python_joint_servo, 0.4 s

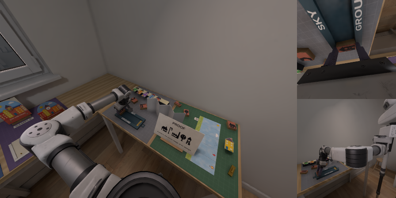R joints -60 94 96 103 108 84 85, 786 136 34, 23 26 -94, -76 65 -1, 55. Torso joints 590. Base. Camera 254 -10 589, 75 -9 -65, -11 -99 0
arm.servo_j([-1.051, 1.634, 1.684, 1.802, 1.887, 1.464, 1.486])
arm.gripper.move(0.055)
torso.move(0.590)
base.move(0.000, 0.000, 0.000)

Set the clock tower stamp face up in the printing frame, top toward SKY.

arm.servo_j([-1.046, 1.633, 1.691, 1.792, 1.891, 1.462, 1.491])
arm.gripper.move(0.076)
